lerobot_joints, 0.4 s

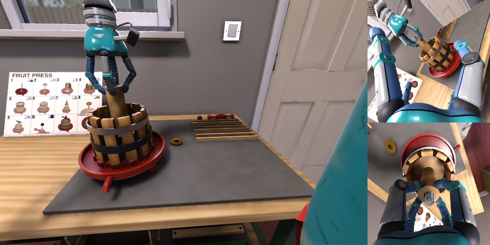R joints 100 53 -92 89 107 -78 -6, 510 -198 233, 0 2 -100, 51 86 1, 32, tips 0 -23 122, 22 0 122, 0 23 123, -23 0 122. L joints 39 38 -42 103 -67 35 -152, 457 12 216, 13 -98 -13, -99 -12 -8, 120, tips 0 67 123, 93 0 112, 0 -66 123, -93 0 112. Torso joints 431. Base. Head -46 24. Camera 141 -66 298, 63 -66 -41, -72 -70 0
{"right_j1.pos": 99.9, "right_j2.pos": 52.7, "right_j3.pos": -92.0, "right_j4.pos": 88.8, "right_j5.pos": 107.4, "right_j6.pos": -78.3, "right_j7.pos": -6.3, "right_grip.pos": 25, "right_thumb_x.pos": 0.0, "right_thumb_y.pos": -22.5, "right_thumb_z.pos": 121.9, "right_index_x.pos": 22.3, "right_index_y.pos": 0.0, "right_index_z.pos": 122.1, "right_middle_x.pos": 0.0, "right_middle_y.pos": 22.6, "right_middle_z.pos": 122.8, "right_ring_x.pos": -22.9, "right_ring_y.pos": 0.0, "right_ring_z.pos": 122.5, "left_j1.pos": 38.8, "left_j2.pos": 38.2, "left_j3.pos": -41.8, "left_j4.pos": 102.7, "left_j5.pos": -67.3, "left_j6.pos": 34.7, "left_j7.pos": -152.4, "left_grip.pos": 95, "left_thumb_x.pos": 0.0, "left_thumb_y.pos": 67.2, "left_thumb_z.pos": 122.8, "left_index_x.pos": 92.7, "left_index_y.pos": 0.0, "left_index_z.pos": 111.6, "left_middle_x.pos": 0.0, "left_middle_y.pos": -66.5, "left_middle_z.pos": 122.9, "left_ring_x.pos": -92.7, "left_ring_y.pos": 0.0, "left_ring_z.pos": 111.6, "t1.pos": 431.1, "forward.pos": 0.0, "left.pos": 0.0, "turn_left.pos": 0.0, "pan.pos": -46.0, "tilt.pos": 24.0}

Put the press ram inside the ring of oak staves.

{"right_j1.pos": 97.7, "right_j2.pos": 51.6, "right_j3.pos": -94.6, "right_j4.pos": 89.3, "right_j5.pos": 105.6, "right_j6.pos": -74.1, "right_j7.pos": -5.8, "right_grip.pos": 13, "right_thumb_x.pos": 0.0, "right_thumb_y.pos": 2.8, "right_thumb_z.pos": 107.1, "right_index_x.pos": -13.3, "right_index_y.pos": 0.0, "right_index_z.pos": 98.2, "right_middle_x.pos": 0.0, "right_middle_y.pos": -15.0, "right_middle_z.pos": 96.5, "right_ring_x.pos": 13.0, "right_ring_y.pos": 0.0, "right_ring_z.pos": 98.5, "left_j1.pos": 38.8, "left_j2.pos": 38.3, "left_j3.pos": -41.8, "left_j4.pos": 102.8, "left_j5.pos": -67.4, "left_j6.pos": 34.6, "left_j7.pos": -152.3, "left_grip.pos": 95, "left_thumb_x.pos": 0.0, "left_thumb_y.pos": 66.4, "left_thumb_z.pos": 123.0, "left_index_x.pos": 95.5, "left_index_y.pos": 0.0, "left_index_z.pos": 109.0, "left_middle_x.pos": 0.0, "left_middle_y.pos": -66.2, "left_middle_z.pos": 122.7, "left_ring_x.pos": -95.5, "left_ring_y.pos": 0.0, "left_ring_z.pos": 109.0, "t1.pos": 430.6, "forward.pos": -0.2, "left.pos": 0.0, "turn_left.pos": 0.0, "pan.pos": -45.9, "tilt.pos": 24.0}
